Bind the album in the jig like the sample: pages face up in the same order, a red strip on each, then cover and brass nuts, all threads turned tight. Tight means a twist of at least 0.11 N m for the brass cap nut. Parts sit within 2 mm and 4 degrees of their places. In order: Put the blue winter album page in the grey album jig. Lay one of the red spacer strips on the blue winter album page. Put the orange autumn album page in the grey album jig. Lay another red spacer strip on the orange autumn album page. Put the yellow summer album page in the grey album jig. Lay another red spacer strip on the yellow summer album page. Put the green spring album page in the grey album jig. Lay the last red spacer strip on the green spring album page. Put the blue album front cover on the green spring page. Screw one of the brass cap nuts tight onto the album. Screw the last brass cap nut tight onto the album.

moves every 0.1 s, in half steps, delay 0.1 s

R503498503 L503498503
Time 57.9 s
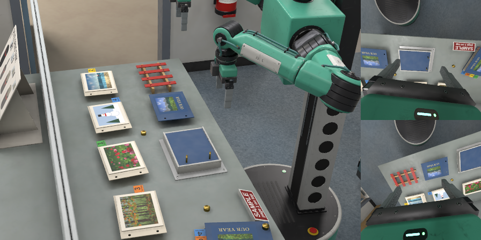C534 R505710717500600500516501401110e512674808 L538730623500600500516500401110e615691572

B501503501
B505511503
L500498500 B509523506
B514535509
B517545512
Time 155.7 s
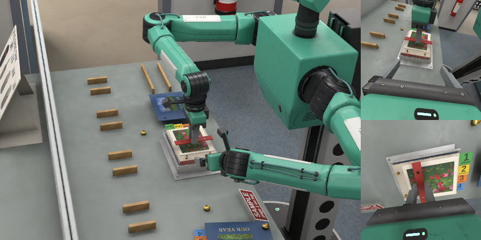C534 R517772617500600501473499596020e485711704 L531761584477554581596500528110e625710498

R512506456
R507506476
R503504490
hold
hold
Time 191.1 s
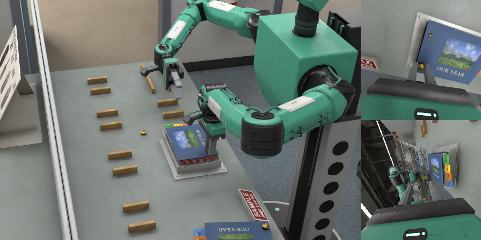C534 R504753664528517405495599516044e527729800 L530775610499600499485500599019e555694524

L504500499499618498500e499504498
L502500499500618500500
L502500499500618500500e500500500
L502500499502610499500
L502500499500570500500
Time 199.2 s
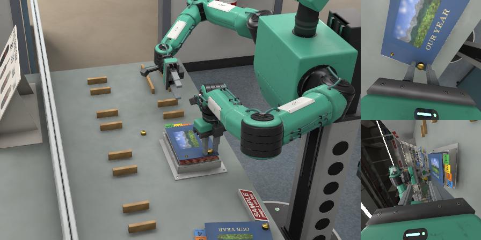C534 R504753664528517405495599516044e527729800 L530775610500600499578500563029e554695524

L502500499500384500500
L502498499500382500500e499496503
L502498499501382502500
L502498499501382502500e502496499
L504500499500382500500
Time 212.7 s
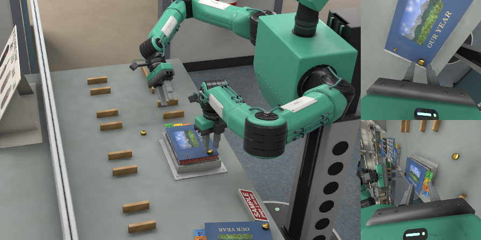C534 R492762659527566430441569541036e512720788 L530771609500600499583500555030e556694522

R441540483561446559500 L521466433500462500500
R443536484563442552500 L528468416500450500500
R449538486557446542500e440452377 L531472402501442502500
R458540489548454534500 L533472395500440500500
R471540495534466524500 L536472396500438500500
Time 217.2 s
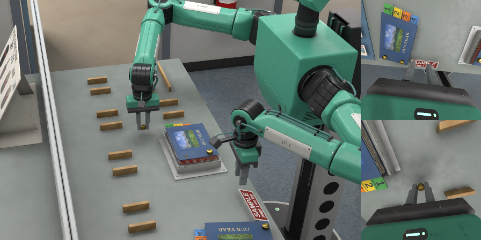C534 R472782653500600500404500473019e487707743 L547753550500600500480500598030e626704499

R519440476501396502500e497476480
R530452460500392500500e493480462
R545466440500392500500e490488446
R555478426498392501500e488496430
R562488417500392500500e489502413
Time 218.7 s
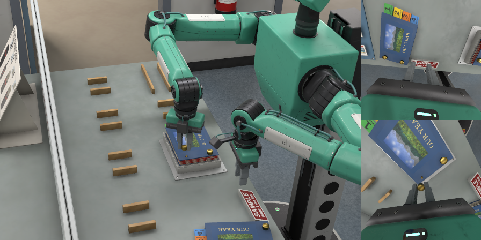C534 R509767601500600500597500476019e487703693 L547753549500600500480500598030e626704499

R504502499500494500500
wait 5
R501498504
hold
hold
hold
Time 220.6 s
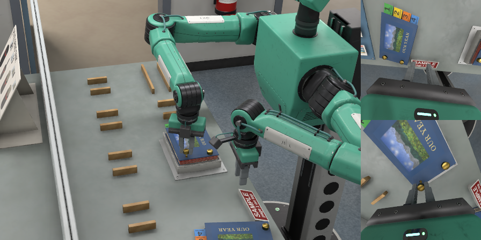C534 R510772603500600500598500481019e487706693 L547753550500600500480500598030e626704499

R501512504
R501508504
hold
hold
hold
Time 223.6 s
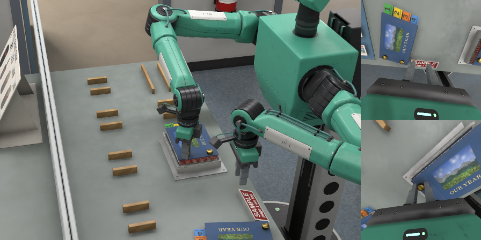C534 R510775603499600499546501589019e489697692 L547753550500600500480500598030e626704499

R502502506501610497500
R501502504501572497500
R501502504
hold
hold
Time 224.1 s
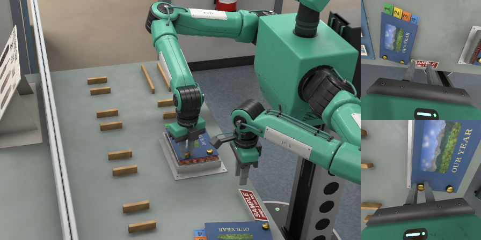C534 R510775603500600499584500554019e489695692 L547753550500600500480500598030e626704499

R501502504500500500510
R501502504500500500509
hold
hold
R503498501501474502500
R503496501501430502500
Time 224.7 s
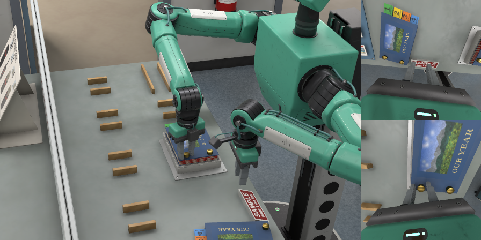C534 R510776604500600500583500555029e489696692 L547753550500600500480500598030e626704499

R503496501500396500500
R501498504498384501500
R501498504498382501500
R501498502498382501500e498510501
R501498502498382501500
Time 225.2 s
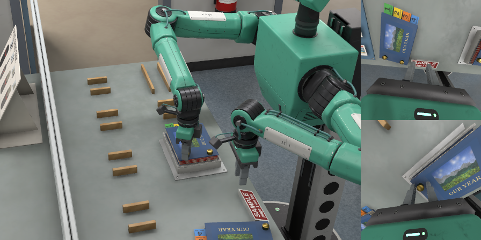C534 R510776604500600500513500599028e488699692 L547753550500600500480500598030e626704499

R503498501498382501500
R503498503500382500500
R501498502500384500500
R501498502498384501500
R501498502498382501500
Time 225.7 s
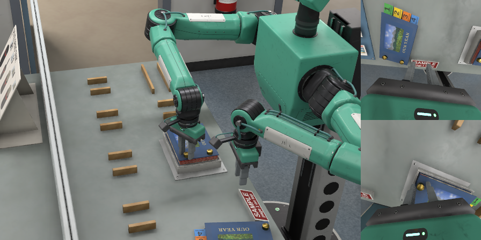C534 R510776603500600500414500550028e487703693 L547753550500600500480500598030e626704499

R501496504498382501500e500502500
R501496504498382501500
R501496504498382501500
R501498502498382501500
R501498502498384501500
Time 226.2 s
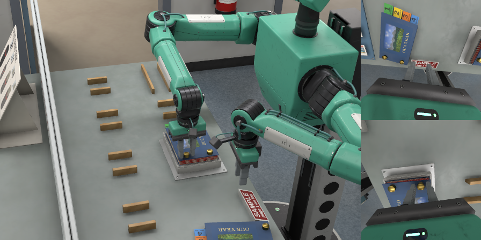C534 R510775604500600500415500447028e487704693 L547753550500600500480500598030e626704499

R503498501498384501500
R503498501498382501500
R501498502501382502500e500502500
R501498504501382502500
R503496503498382501500
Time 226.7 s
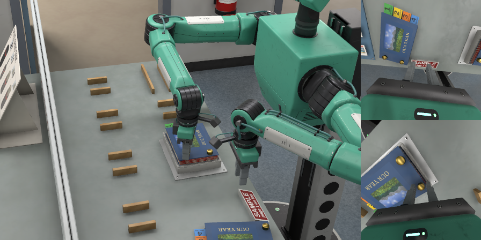C534 R510775604500600500495500400028e487706693 L547753550500600500480500598030e626704499

R501498502498382501500
R501498502498384501500
R501498502500384500500e501504496
R501498504500382500500
R503498503501408502472
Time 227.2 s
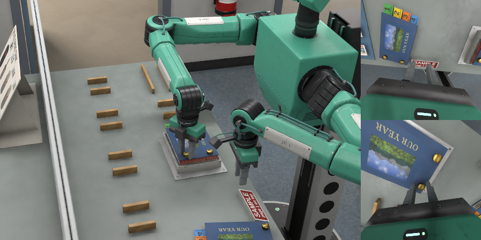C534 R510775604500600500590500457028e487708694 L547753550500600500480500598030e626704499

R503498503498454501500
hold
R501498502500498500500
R501498502500526500500
R501498502500572500500
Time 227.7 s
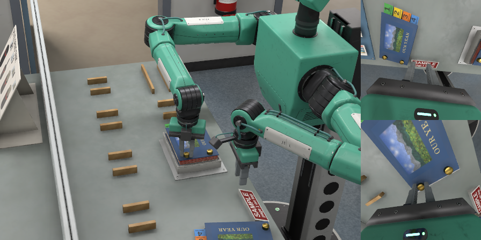C534 R510775604500600500599500488019e487708694 L547753550500600500480500598030e626704499

R501498502500606500500
R501498502502616499500e501492497
R499498503502616499500
R499498503502618499500
R499498503500618500500
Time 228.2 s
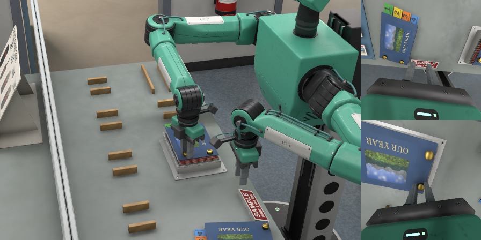C534 R511775603500600500554500416019e487707693 L547753550500600500480500598030e626704499

R499498503500618500500
R499498504503618501500
R499498504503618501500
R499498504502618499500
R499498504500618500500e502488495
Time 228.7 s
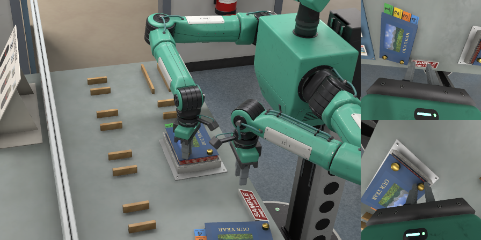C534 R511775603500600500443500418019e487705693 L547753549500600500480500598030e626704499

R500498506502618499500
R500498506502618499500
R500498506502618499500
R500498506502618499500
R500498506502618499500
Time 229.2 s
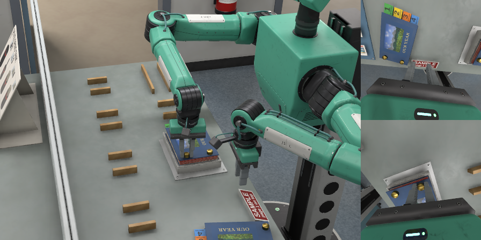C534 R510775603500600499401500511019e487703693 L547753549500600500480500598030e626704499

R500498506502618499500
R502500506502618499500
R502500506502618499500e504488492
R502500506502616499500
R502500506502616499500
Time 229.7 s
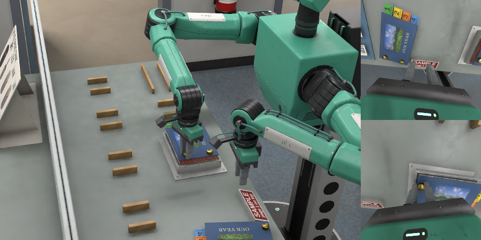C534 R510775603500600499453500588019e488700692 L547753550500600500480500598030e626704499

R502500506501618497500
R502500506501618497500
R502500506502618499500e506482492
R501500504502618499500
R501500504502592499500
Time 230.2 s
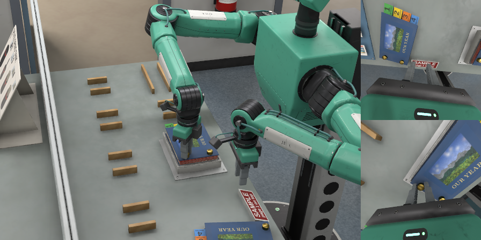C534 R510775603500600499555501583019e489696692 L547753550500600500480500598030e626704499

R501500504502546499500
hold
hold
R501500504500500500510
R501500504500500500509
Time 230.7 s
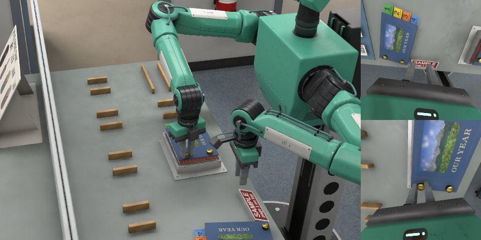C534 R510775603500600500585500553019e489694691 L547753550500600500480500598030e626704499

hold
hold
R503496501500490500500
R503496501500452500500
R501498502500410500500
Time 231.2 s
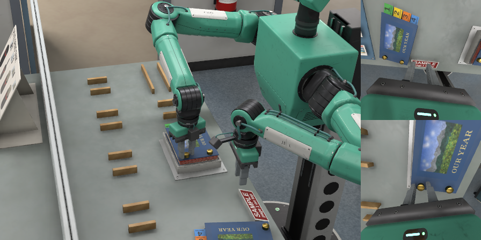C534 R510775603500600500576500565028e489695691 L547753550500600500480500598030e626704499

R501498502498386501500
R501498504498382501500
R503498503498382501500
R503498501498382501500e499514496
R501500502498382501500
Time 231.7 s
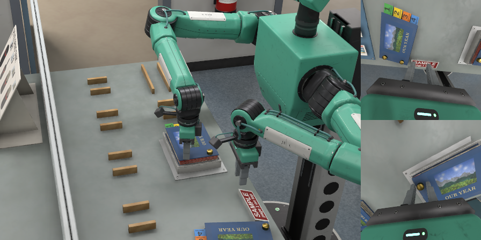C534 R510775604500600500492500600028e488699692 L547753550500600500480500598030e626704499

R501498502498384501500
R501498504498384501500
R501498504499382503500
R501498504499382503500e501506496
R503498501500382500500
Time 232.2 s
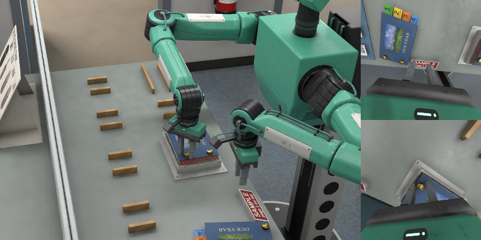C534 R510775604500600500408500540028e487702693 L547753550500600500480500598030e626704499

R503498501500382500500
R501498502498382501500
R501496502498382501500
R501498504498384501500
R501500504500384500500e501506496
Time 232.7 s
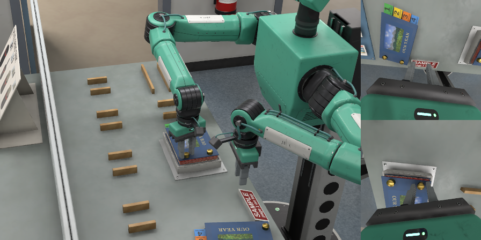C534 R510775604500600500428500431028e487705693 L547753550500600500480500598030e626704499

R501498502500382500500
R501498502498382501500
R501498504498382501500
R501498504498382501500
R503498501498382501500
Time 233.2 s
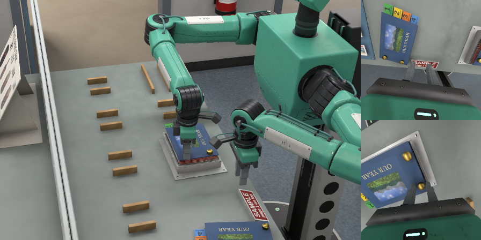C534 R510775604500600500517500401028e487707694 L547753550500600500480500598030e626704499

R503498501498384501500e502502493
R503498501501384502500
R501498502501382502500
R501498502498390501472
R501498504498430501500
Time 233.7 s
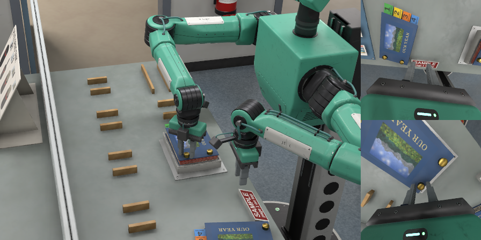C534 R510775603500600500597500476028e487708694 L547753549500600500480500598030e626704499

R501498504500474500500
hold
R501498504500508500500
R501498504500548500500
R501498504500592500500
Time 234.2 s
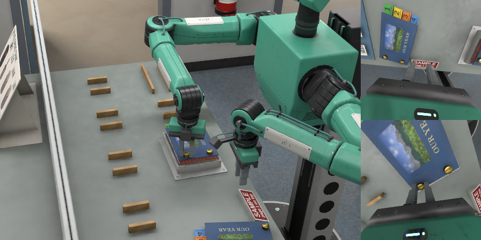C534 R510775603500600500597500474019e487708694 L547753549500600500480500598030e626704499

R501498504502614499500
R501498504502618499500e501490497
R501498504502618499500
R501498504500618500500
R499498504502618499500
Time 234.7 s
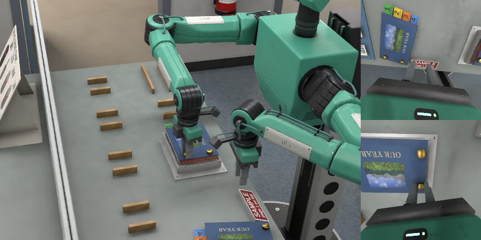C534 R510775603500600500535500406019e487707693 L547753549500600500480500598030e626704499

R499498504502618499500
R499498504502618499500
R499498504502618499500
R499500504502618499500
R499500504503618501500
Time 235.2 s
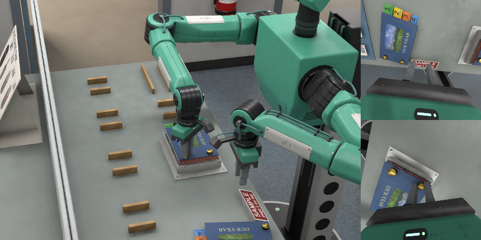C534 R510775603501600499434500425019e487706693 L547753549500600500480500598030e626704499

R499500504503618501500e502488495
R499500504502618499500
R502500506502618499500
R502500506502618499500
R502500506502618499500
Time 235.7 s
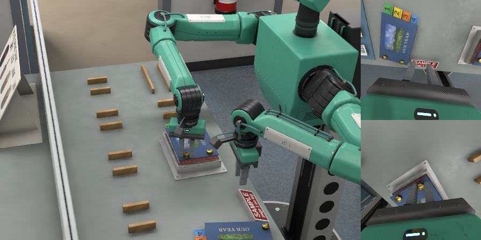C534 R510775603500600500405500533019e487703693 L547753549500600500480500598030e626704499

R502500506502616499500
R502500506502616499500e503484497
R502500506502618499500
R502500506502618499500
R502500506502618499500
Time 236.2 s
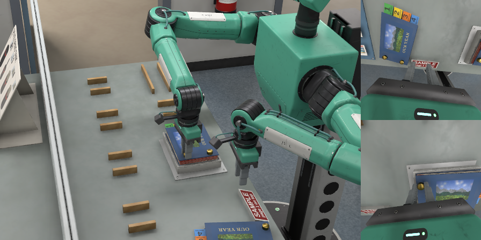C534 R510775603500600499473501596019e488700693 L547753549500600500480500598030e626704499

R501500504502618499500
R501500504502618499500
R501500504502618499500
R501500504502610499500
R501500504502570499500
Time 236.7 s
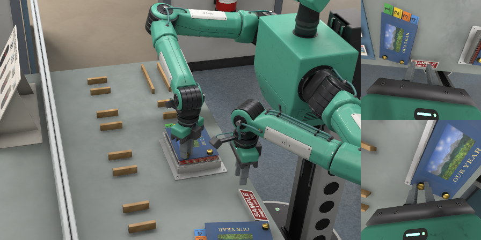C534 R510775603499600499578501563019e489695692 L547753550500600500480500598030e626704499

hold
hold
hold
R501500504500500500510
hold
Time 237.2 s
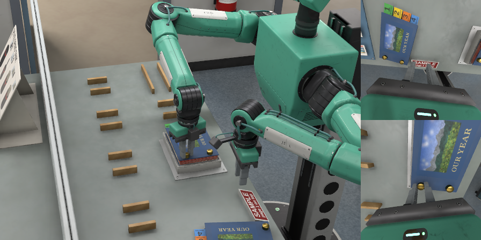C534 R510775603499600499585501553019e489695691 L547753550500600500480500598030e626704499

hold
hold
R501496502500474500500
R501498502500428500500
R501498504500394500500
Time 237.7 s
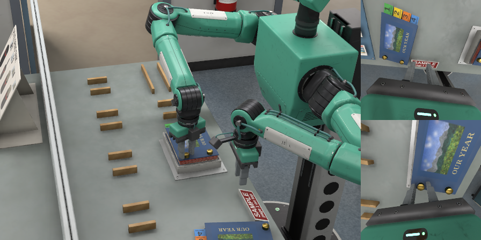C534 R510775603500600500576500564029e489695692 L547753550500600500480500598030e626704499

R503498503500384500500
R503498503498382501500
R501498502498382501500e498512501
R501498502498382501500
R501498502498382501500
